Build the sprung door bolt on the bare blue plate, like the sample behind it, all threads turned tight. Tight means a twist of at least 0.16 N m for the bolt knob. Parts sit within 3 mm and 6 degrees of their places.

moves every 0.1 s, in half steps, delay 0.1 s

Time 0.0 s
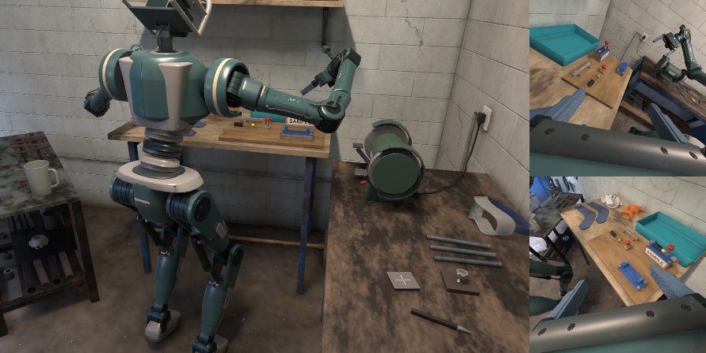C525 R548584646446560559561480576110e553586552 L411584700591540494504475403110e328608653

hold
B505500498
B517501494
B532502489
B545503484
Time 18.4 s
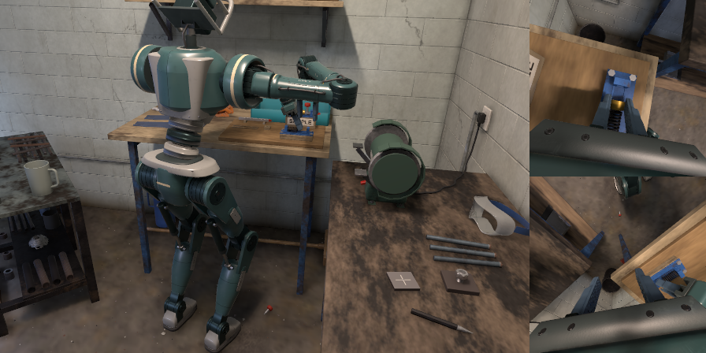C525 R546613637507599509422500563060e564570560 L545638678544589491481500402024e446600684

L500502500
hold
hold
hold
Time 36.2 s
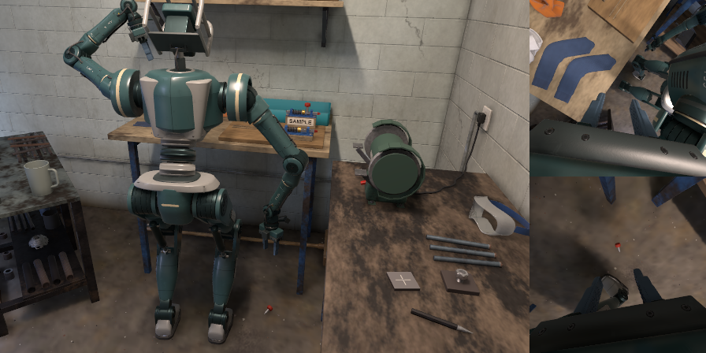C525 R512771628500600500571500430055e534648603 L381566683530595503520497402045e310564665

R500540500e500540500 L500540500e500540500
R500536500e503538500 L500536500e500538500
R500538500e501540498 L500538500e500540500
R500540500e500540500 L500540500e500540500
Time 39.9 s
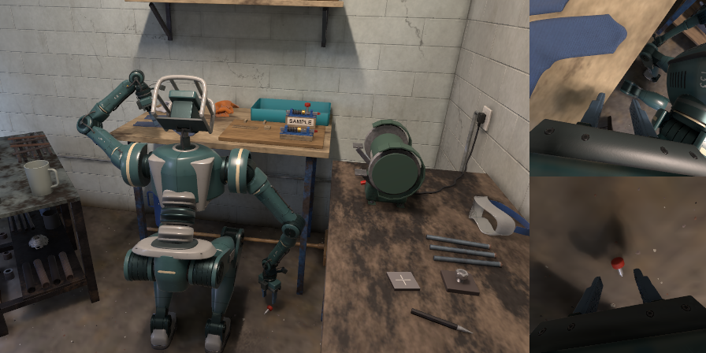C525 R513841628500600500571500429055e535718603 L381636683530595503520497402045e311635666

R503526503500498500500
R503544503500496500500
R504556501500494500500
R504554501
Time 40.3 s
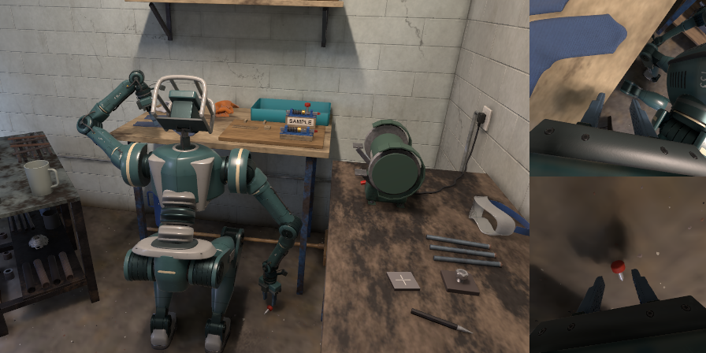C525 R513846628500600500572500431048e531722605 L381636683530595503520497402045e311635666

R503546500500498500495
R500536500
R502528501
R502514501
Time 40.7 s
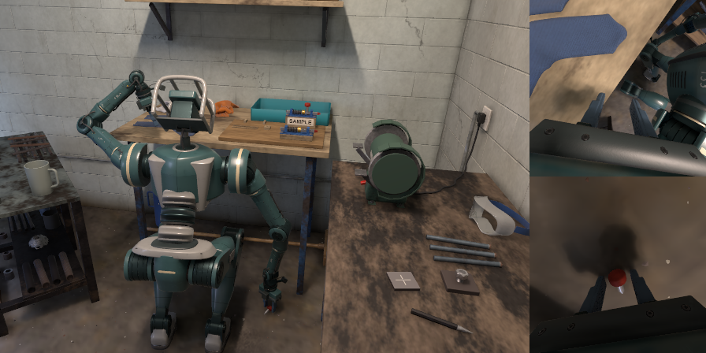C525 R514857628500600500573500432043e519730612 L381636683530595503520497402045e311635666

hold
hold
R501502498500500500460
R501502498500500500460
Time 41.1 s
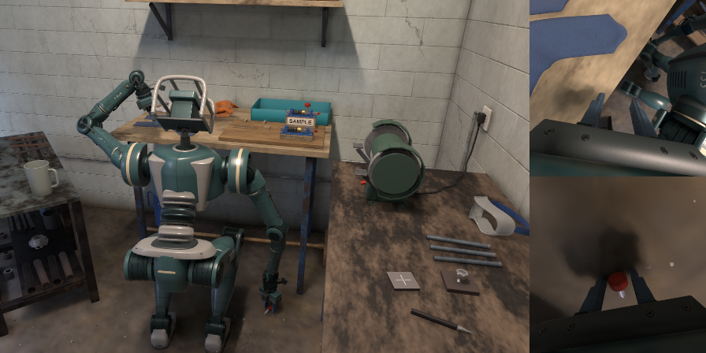C525 R514858629500600500573500432043e519730613 L381637683530595503520497402045e311635666

R500500500500500500460
R500500500500500500467
hold
hold
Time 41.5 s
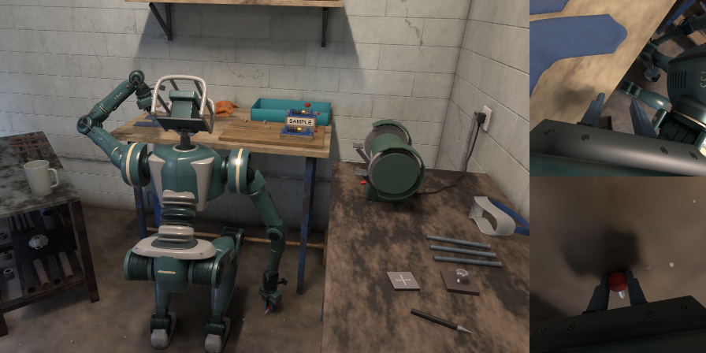C525 R514859628500600500573500432028e518730613 L381637683530595503520497402045e311635666

R498490499
R498476499
R498454499500502500500
R496432499500504500500e568454464
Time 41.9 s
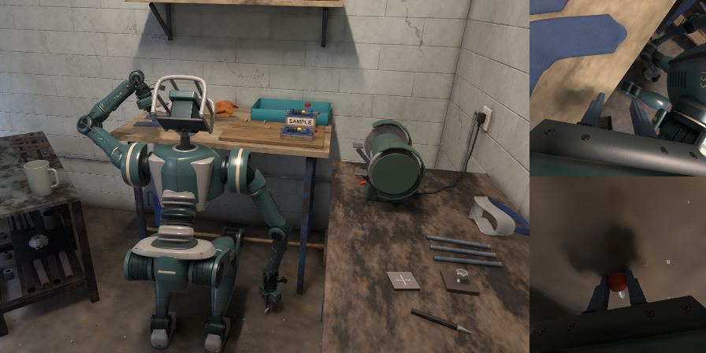C525 R514855628500600500573500432028e522728610 L381637683530595503520497402045e311635666

R496428499500506500500
R494444498
R496466499500502500500
hold
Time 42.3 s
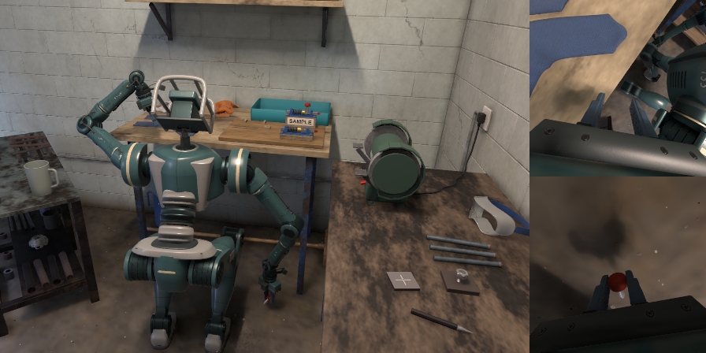C525 R513841628500600500571500430028e534719603 L381637683530595503520497402045e311635666

hold
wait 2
R500498500 L500498500
R500494500e502492501 L500494500e500492500
R500486500e499486502 L500488500e498486499
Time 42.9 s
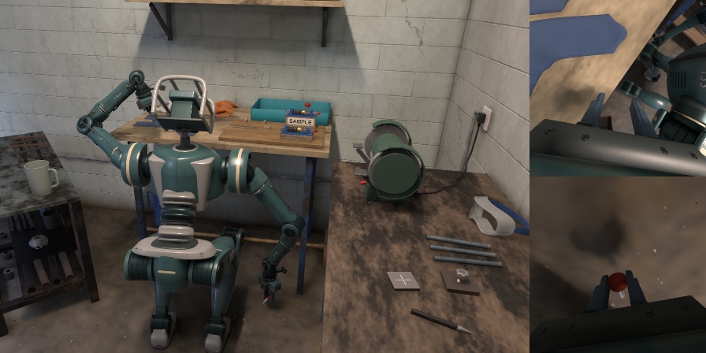C525 R513840628501600500571500430028e535718603 L381636683530595503520497402045e311635666

R500480500e499478502 L500480500e498480499
R500474500e500474500 L500474500e500474500
R500468500e500468500 L500468500e500468500
R501462498e501460498 L500460500e500462500
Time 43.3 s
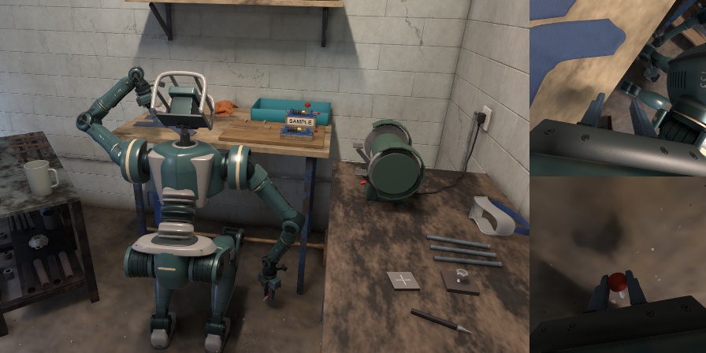C525 R513835628501600500571500430028e535712603 L381631683530595503520497402045e311629666

R500456500e504456498 L500454500e502458501
R500452500e505454497 L500454500e503456503
R500452500e505454497 L500454500e502456501
R500458500e501458498 L500458500e500458500
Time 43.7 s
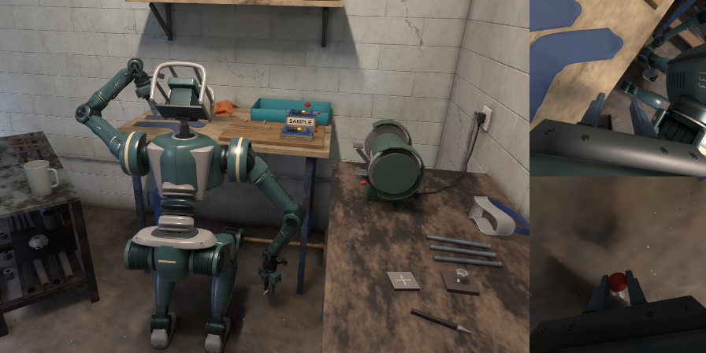C525 R513827628501600500571499430028e536705602 L381622683530595503520497402045e312622666

R498462499e499462502 L500462500e500462500
R498462499e499462502 L500462500e500462500
R500460500e500460500 L500460500e500460500
R499460502e500460500 L500460500e500460500
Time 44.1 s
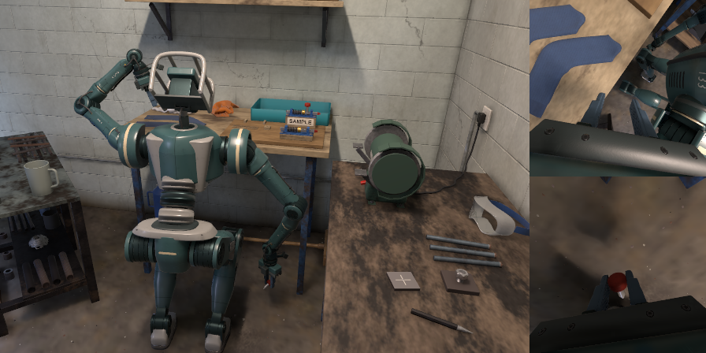C525 R513817627501600500571499430028e536696602 L381613683530595503520497402045e312612666

R500462500e500462500 L500462500e500462500
R500464500e499462502 L500464500e498464499
R500460500e500460500 L500460500e500460500
R499460502e500460500 L500460500e500460500
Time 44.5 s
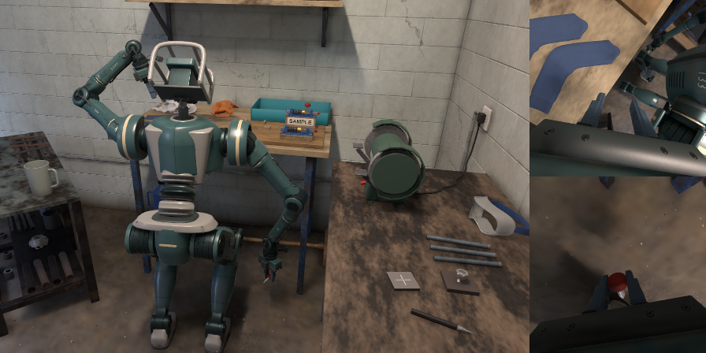C525 R513809627501600500571499430028e536687602 L381604683530595503520497402045e312604666

R500460500e500460500 L500462500e500460500
R500458500e501458498 L500460500e500460500
R500460500e501460498 L500458500e500460500
R500464500e497462500 L500462500e498462499
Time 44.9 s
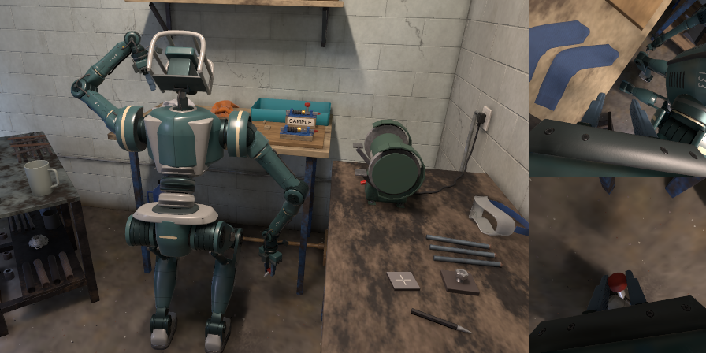C525 R512800628500600500571500430028e536678602 L381596683530595503520497402045e312595666

R500462500e499460502 L500462500e500462500
R500460500e500458500 L500460500e500460500
R502460501e500460500 L500460500e498460499
R500458500e501460498 L500460500e500460500
